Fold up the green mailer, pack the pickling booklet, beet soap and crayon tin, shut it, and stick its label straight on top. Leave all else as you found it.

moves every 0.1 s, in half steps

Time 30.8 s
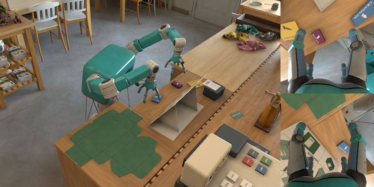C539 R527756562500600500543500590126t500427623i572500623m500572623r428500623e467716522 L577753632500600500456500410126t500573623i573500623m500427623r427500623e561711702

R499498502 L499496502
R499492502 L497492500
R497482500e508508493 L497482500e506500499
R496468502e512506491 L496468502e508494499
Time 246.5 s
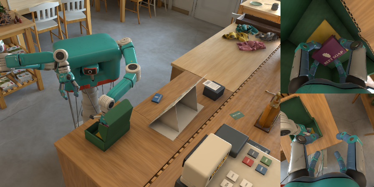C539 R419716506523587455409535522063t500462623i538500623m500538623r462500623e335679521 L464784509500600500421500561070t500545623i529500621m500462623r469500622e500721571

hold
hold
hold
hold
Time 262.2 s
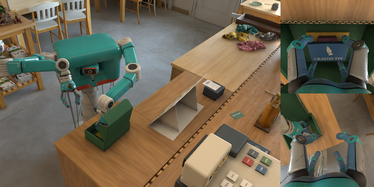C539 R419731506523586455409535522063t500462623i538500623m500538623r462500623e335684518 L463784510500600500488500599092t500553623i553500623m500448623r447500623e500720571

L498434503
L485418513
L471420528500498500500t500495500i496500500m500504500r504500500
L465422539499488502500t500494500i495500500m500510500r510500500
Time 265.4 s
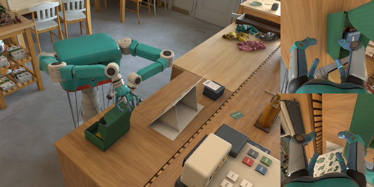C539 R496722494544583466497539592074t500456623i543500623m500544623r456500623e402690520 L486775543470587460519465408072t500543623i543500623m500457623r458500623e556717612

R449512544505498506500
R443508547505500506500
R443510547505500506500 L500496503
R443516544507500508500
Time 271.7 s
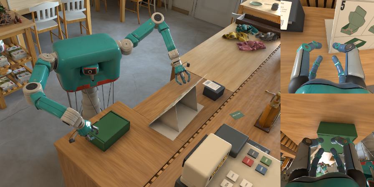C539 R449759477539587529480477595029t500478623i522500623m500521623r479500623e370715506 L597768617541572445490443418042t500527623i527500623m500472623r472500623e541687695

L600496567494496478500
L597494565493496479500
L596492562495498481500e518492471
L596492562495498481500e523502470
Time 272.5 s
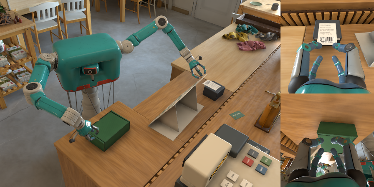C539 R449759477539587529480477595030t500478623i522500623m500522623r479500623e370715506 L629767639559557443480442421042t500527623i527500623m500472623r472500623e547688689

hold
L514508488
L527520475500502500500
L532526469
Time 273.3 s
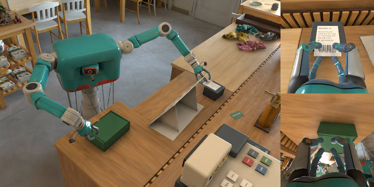C539 R449759477539587529480477595030t500478623i522500623m500522623r479500623e370715506 L638775630558558442479442421042t500527623i527500623m500472623r472500623e554698683

L504500495
hold
Lt500496500i496500500m500503500r504500500
Lt500497499i496500499m500504499r504500499
L499496502t500494498i491500497m500509497r510500497
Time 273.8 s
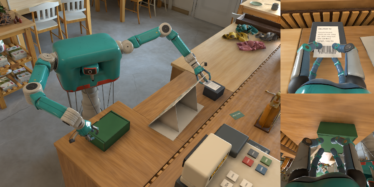C539 R449759477539587529480477595030t500478623i522500623m500522623r479500623e370715506 L639775630558557442479442421037t500525623i525500623m500474623r475500623e554699683

Lt500499500i499500500m500501500r502500500
Lt500496499i494500498m500505498r506500498
Lt500501502i502500502m500498502r497500502
Lt500498500i497500500m500503500r503500500
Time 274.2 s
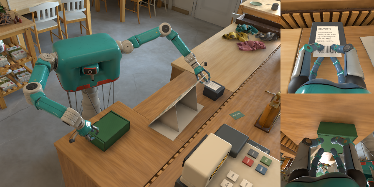C539 R449759477539587529480477595030t500478623i522500623m500522623r479500623e370715506 L639774630558557442479442421030t500522622i520500621m500479621r480500622e554699683

Lt500500501i501500502m500499502r500500502
L499496502t500499500m500501500r500500501
Lt500496499i495500499m500504499r505500498
Lt500498500i498500500m500502500r501500500
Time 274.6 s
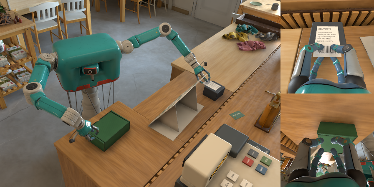C539 R449759477539587529480477595030t500478623i522500623m500522623r479500623e370715506 L638774630558557442479442421029t500521623i521500623m500479622r480500623e554699683

Lt500497499i495500498m500504499r506500498
L502496501t500499501i498500501m500501501r501500501
Lt500497501i497500501m500503501r503500501
L499496502t500497501i498500501m500503501
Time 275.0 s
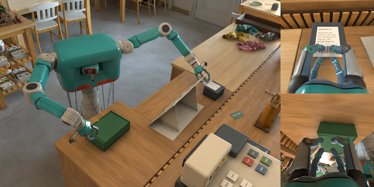C539 R449759477539587529480477595030t500478623i522500623m500522623r479500623e370715506 L639774630558557442479442421023t500518623i517500623m500482623r483500623e554699683

L499496502t500499500i498500500m500501500r502500500
Lt500495498i492500497m500507497r508500497
L499496502t500495500i495500500m500505500r505500500
L499496502
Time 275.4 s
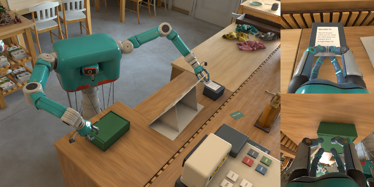C539 R449759477539587529480477595030t500478623i522500623m500522623r479500623e370715506 L639774630558557442479442421013t500513622i512500622m500487622r488500622e554699683

hold
Lt500497499i496500498m500504498r505500498
Lt500499500i499500500m500501500r501500500
L500496500t500495500i495500500m500504500r505500500
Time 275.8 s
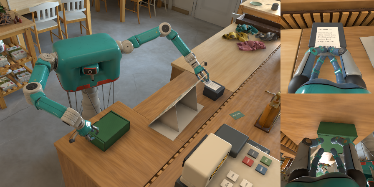C539 R449759477539587529480477595030t500478623i522500623m500522623r479500623e370715506 L639774630558557442479442421007t500510623i510500622m500490622r491500623e554699683

Li497500501
Lt500495500i495500500m500504500r505500500
L499496502t500499499i498500499m500502500r502500499
Lt500495497i492500495m500507496r508500495
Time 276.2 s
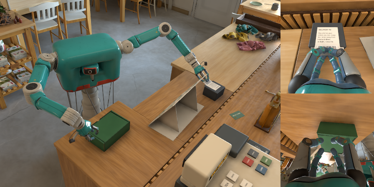C539 R449759477539587529480477595030t500478623i522500623m500522623r479500623e370715506 L638773630558557442479442421004t500508624i508500624m500491624r492500624e554698683

Lt500491494i486500491m500513492r514500491
Lt500488493i483500489m500516490r518500489
Lt500490494i485500491m500512492r515500491
Lt500490494i484500490m500513492r516500490
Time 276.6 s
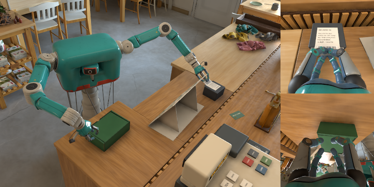C539 R449759476539587529480477595030t500478623i522500623m500522623r479500623e370715506 L639773630558557442479442421000t500507623i507500623m500493622r493500623e554699683

Lt500490494i483500490m500514492
hold
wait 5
L498486503
L495474506
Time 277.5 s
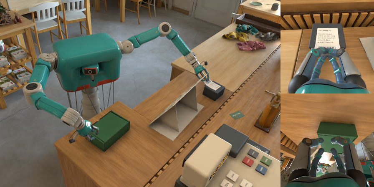C539 R449759476539587529480477595030t500478623i522500623m500522623r479500623e370715506 L639772630558557442479442421000t500507623i507500623m500493622r493500623e554698683

L493462509
L491456508
L492452507
L491448508
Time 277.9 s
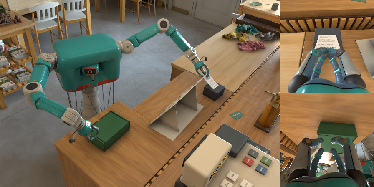C539 R449759477539587529480477595030t500478623i522500623m500522623r479500623e370715506 L637763631558558442479442421000t500507623i507500623m500493622r493500623e551693686

L487440513
L482438514497506500500
L471452518492518497500
L460470519486532495500
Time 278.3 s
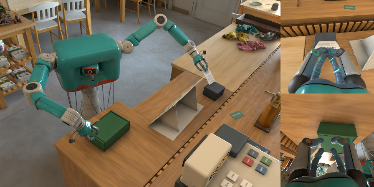C539 R449759476539587529480477595030t500478623i522500623m500522623r479500623e370715506 L632753634553555435471440426000t500507623i507500623m500493622r493500623e545685688

L453484522482540494500
L449492524481544493500
L446496521479546491500
L444494517479546491500
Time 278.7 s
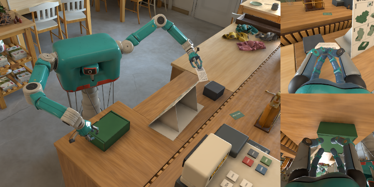C539 R449759477539587529480477595030t500478623i522500623m500522623r479500623e370715506 L620751638531541414447433448000t500507623i507500623m500493622r493500623e544686691

L441494510481546493500
L439492501482544494500i484501489r516501490
L433492489484540495500
L428490475485536496500i484501489r516501490
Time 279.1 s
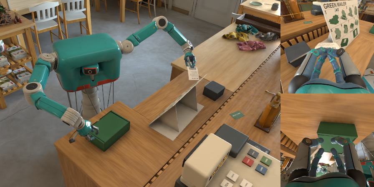C539 R449759477539587529480477595030t500478623i522500623m500522623r479500623e370715506 L606749637505528404432431476000t500507623i506500623m500493622r493500623e546689690

L419486458487534497500i484501490r516501490
L413484440488532499500i484501490r516501490
L408482426492528501500i484501490r516501490
L406482419494524501500i484501490r516501490
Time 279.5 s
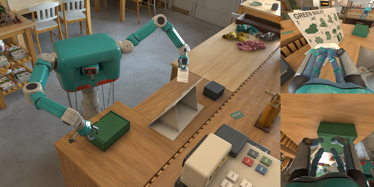C539 R449759477539587529480477595030t500478623i522500623m500522623r479500623e370715506 L587746623484521403428430497000t500507623i506500623m500493622r493500623e544686691

L406484415494520501500i484501490r516501490e488492509
L409488412494516501500i484502490m500514491r516502490e495500506
L413494407497510500500i484502490r516502490e502504501
L417498405i484502490r515502490
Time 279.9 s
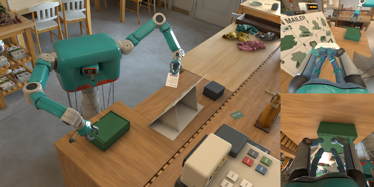C539 R449759477539587529480477595030t500478623i522500623m500522623r479500623e370715506 L568744603475518405429430506000t500507623i506500623m500493622r493500623e543685692

L416502402i484502490r515502491
L419506402i484502490r515502491
L422506399500498500500i484502490m500513492r515502491
L423506400500496500500i484502490r515502491
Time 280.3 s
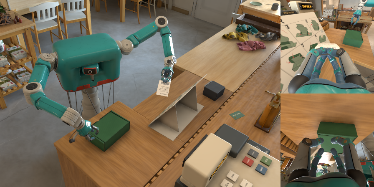C539 R449759477539587529480477595030t500478623i522500623m500522623r479500623e370715506 L551745580476518405429430505000t500507623i506500623m500493622r493500623e548690688

L427506408500496500500i484502490r515502491
L431506416500496500500i484502490r515502491
L436506423i484502490r515502491
L441504429500498500500i484502490r515502491
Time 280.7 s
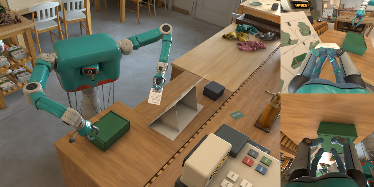C539 R449759477539587529480477595030t500478623i522500623m500522623r479500623e370715506 L537747562478518404429430504000t500507623i506500623m500493622r493500623e557700677

L446502433500498500500i484502490r515502491e529528426
L441502426500496500500i484502490r515502491e526514404
L430504411i484502490r515502491e521508372
L424508406503494500500i484502490r515502491e511508359
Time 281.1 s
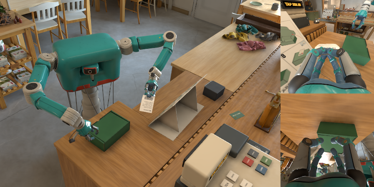C539 R449759476539587529480477595030t500478623i522500623m500522623r479500623e370715506 L523749544479518404429430502000t500507623i506500623m500493622r493500623e563704657

L426506410504488501500i484502490r515502491e498500359
L429502422506482502500i484502490r515502491
L432498435508474503500i484502490r515502491
L436498445512466504500i484502490r515503491
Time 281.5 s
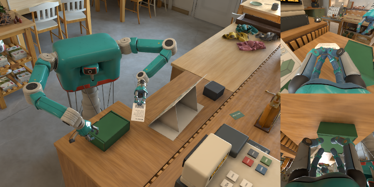C539 R449759477539587529480477595030t500478623i522500623m500522623r479500623e370715506 L509750527494523403431429488000t500507623i506500623m500493622r493500623e561704627

L437498454514460505500i484503490r515503491
L441496462515458507500i484503490r515503491
L442496468515454507500i484503490r515503491
L445494470517452508500i484503490r515503491
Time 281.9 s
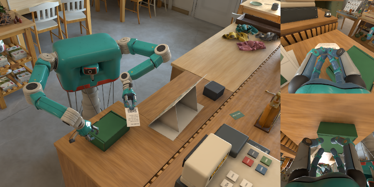C539 R449759477539587529480477595030t500478623i522500623m500522623r479500623e370715506 L497750519523534409442429459000t500507623i506500623m500493622r493500623e546701601

L444494472517452508500i484503490r515503491
L444494472517450508500i484503490r515503491
L444494472517450508500i484503490r515503491
L445494470517452508500i484503490r515503491
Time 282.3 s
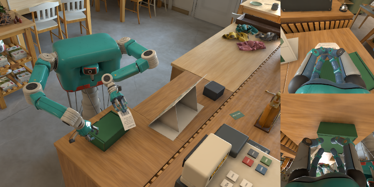C539 R449759476539587529480477595030t500478623i522500623m500522623r479500623e370715506 L486750512551546427466433434000t500507623i506500623m500493622r493500623e525702582

L445494470517452508500i484503490r515503491
L445494470517452508500i484503490r515503491
L448496472515456507500i484503490r515503491
L460496479512466504500i484503490r515503491e403506481
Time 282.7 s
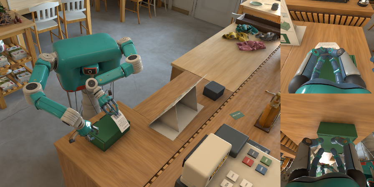C539 R449759476539587529480477595030t500478623i522500623m500522623r479500623e370715506 L476750507568557454494441419000t500507623i506500623m500493622r493500623e501705572

Li484503490r515503491e454494494
L498494499500496500500i484503490r515503491
Li484503490r515503491
Li484503490r515503491
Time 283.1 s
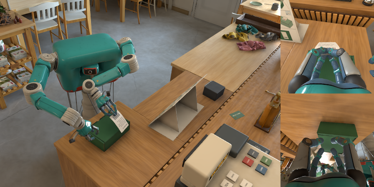C539 R449759476539587529480477595030t500478623i522500623m500522623r479500623e370715506 L475749506570557458498442418000t500507623i506500623m500493622r493500623e495704571

Li484503490r515503491 B498500495
Li484503490r515503491 B491500481
L498496503i484503490r515503491 B484500464
R492494507 Li484503490r515503491 B480500456
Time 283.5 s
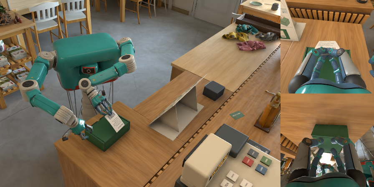C539 R438759480541587526486477596030t500478623i522500623m500522623r478500623e363715512 L466749508567557453493442419000t500507623i506500623m500493622r493500623e491704571

L496496502i484503490r515503491 B482498459
Li484503490r515503491 B489496471
Li484503490m500512492r515503491
R502500497 L504500498i484503490r515503491
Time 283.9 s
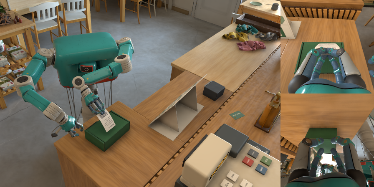C539 R428759482543587524492477597030t500478623i522500623m500522623r478500623e353715521 L457750508564557449488442419000t500507623i506500623m500493622r493500623e485705571

Li484503490r515503491
Li484503490r515503491
Li484503490r515503491
R500498500 L500498500i484503490r515503491
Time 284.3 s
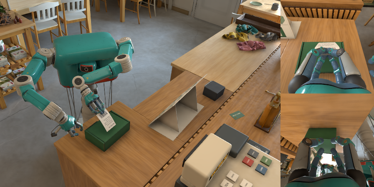C539 R427759483543587524492477597030t500478623i522500623m500522623r478500623e353715521 L457749508564557449488442419000t500507623i506500623m500493622r494500623e485705571

Li484503490r515503491
Li484503490m500512493r515503491
Li484503490r515503491
Li484503490r515503491 B500500500
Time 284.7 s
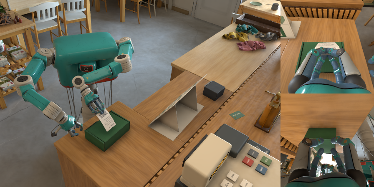C539 R427759483543587524492477597030t500478623i522500623m500522623r478500623e353715522 L457749509564557449488442419000t500507623i506500623m500493622r494500623e485705571

L504510501i484503490r515503491
L509528505i484503490r515504491
R520500500500496500500 L509542502500502500500i484503489r515504491
R552502498500492500500 L503544502i484503489r515504491
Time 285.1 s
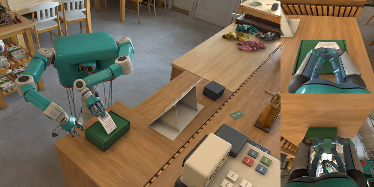C539 R430759483542587525491477597030t500478623i522500623m500522623r478500623e354715522 L458756509564557448487442419000t500507623i506500623m500493622r494500623e486708571

R576500500500490500500 L493536509i484503489r515504491
R586500500500488500500 L485532516i484504490r515504491
R582504502499488502500 L482532517502500501500i484504490r515504491
R576504513499490502500 L487532513502500504500t500489494i484504490r515504491
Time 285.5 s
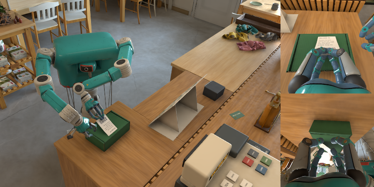C539 R447760484539587528483477596030t500478623i522500623m500522623r478500623e378716525 L455764511563558449487443419000t500507623i506500623m500493622r494500623e484712570

R568502520500494500500 L490530510505500506500i484504489r515504490
R558504532500496500500 L490532510508500509500i484504489r515504490
R556508546 L494532505510500513500i484504489r515504490
R546512551 L496524502509500512500i484504489r515504490
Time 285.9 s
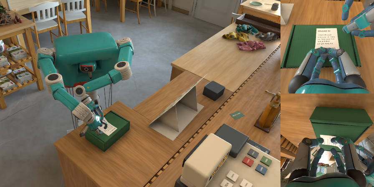C539 R460762491538587530480476595030t500478623i522500623m500522623r478500623e391716530 L454771513559566452492447416000t500506623i506500622m500493622r494500623e485717570

R546512555498500499500 L499510502i484504490r515504491
R537518547 Li484504490r515504491
R521528529 Li484504490r515504491
R509534515 Li484504490r515504491
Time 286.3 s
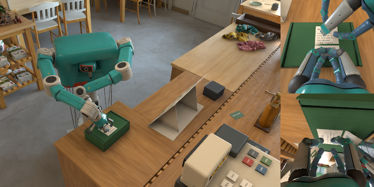C539 R466768500539588529480477595030t500478623i522500623m500522623r478500623e388719528 L454772513558567453492447415000t500506623i506500622m500493622r493500623e485718570

R505536509 Li484504490r515504491
R504528505 Li484504490r515504491
R500512503 Li484504490m500511494r515504491
Lt500489493i484504489r515504490
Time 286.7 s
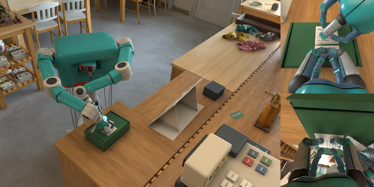C539 R467771500539587529480478595029t500479623i519500621m500522623r478500623e388722528 L454772513558567453492447416000t500506623i506500622m500493622r493500623e485718570

Ri504500502 Li484504489r515504490
Rt500498501 Li484504489r515504490
Ri505500503 Lt500495497i492502496m500506497r508502496
Ri506500503 Lt500500501i500500501m500501500r500500501
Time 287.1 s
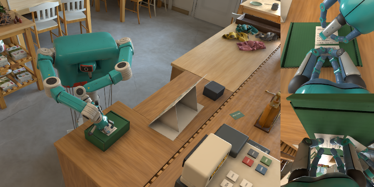C539 R467771500539587529480478595029t500479623i519500622m500522623r478500623e388722528 L453772513558567453492447415001t500507623i507500623m500493622r493500623e485718570

Ri507500503 Lt500502500i502500500m500498500r498500500
Rt500497501 Lt500503500i503500500m500497500r497500500
Ri508500503 Lt500502499i502500499
Rt500497502i509500504
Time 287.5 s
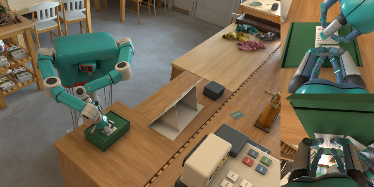C539 R467771500539587529480478595029t500479623i519500622m500522623r478500623e388722528 L454772513558567453492447415007t500510623i509500623m500490622r491500623e485718570

Lr498500500
Ri510500504 Lr498500500
Rt500496501i511500504 Lt500503500i503500500m500496500r494500500
Rt500496501 Lt500504500i504500500r493500500
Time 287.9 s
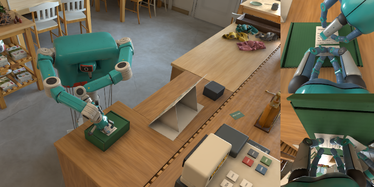C539 R467771500539587529480478595029t500479623i519500622m500522623r478500623e388722528 L454772513558567453492447415010t500511623i511500622m500488622r490500622e485718570

Ri512500504 Li504500501r492500501
Ri513500504 Lm500499501
Rt500495502i513500505 Lt500503501i504500501m500497501r490500502
Ri514500505 Li503500500r490500502
